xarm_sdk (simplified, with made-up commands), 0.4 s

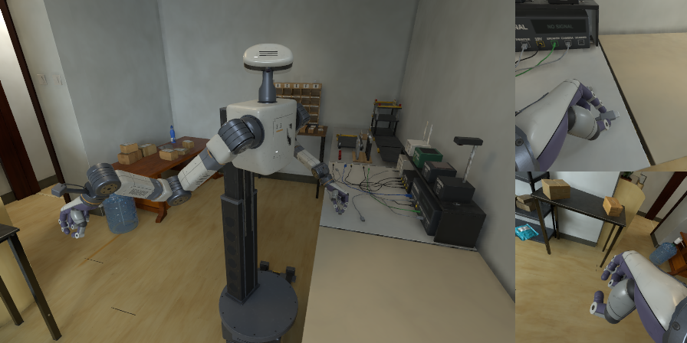R -191 -692 243, 5 -33 -94, -99 -13 0, 11, tips 17 28 106, 17 66 108, 7 43 74, -10 40 66, -21 39 59. L 325 237 56, 25 -57 -79, -91 -41 0, 3, tips 15 -34 124, 17 -59 125, 7 -45 62, -10 -42 56, -22 -42 51. Base. Camera 637 -883 719, -54 75 -39, 81 58 -1
right.set_servo_cartesian([-190.6, -692.1, 242.6, -179.9, -19.4, -82.5])
right.set_gripper_position(100)
right.move_thumb(17.3, 28.1, 106.1)
right.move_index(17.3, 65.6, 108.1)
right.move_middle(6.6, 43.2, 73.9)
right.move_ring(-10.3, 40.4, 66.1)
right.move_little(-21.2, 39.3, 59.2)
left.set_servo_cartesian([324.7, 237.0, 55.8, 179.8, -38.3, -65.6])
left.set_gripper_position(31)
left.move_thumb(15.4, -33.7, 124.2)
left.move_index(16.8, -59.2, 125.3)
left.move_middle(6.6, -45.1, 62.4)
left.move_ring(-10.4, -42.0, 56.2)
left.move_little(-22.0, -41.7, 50.8)
base.move(0.0, 0.0, 0.0)

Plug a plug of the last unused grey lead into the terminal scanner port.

right.set_servo_cartesian([-190.4, -692.1, 242.6, -180.0, -19.4, -82.6])
right.set_gripper_position(103)
right.move_thumb(17.4, 27.7, 106.2)
right.move_index(17.6, 66.1, 108.3)
right.move_middle(6.6, 43.2, 74.0)
right.move_ring(-10.3, 40.5, 65.6)
right.move_little(-20.9, 39.3, 59.1)
left.set_servo_cartesian([369.9, 271.1, 82.6, 179.6, -38.3, -47.4])
left.set_gripper_position(0)
left.move_thumb(19.8, -62.7, 111.8)
left.move_index(20.7, -32.0, 112.1)
left.move_middle(6.6, -45.1, 62.3)
left.move_ring(-10.6, -42.2, 56.1)
left.move_little(-21.6, -41.7, 50.6)
base.move(-0.1, 0.2, 0.0)
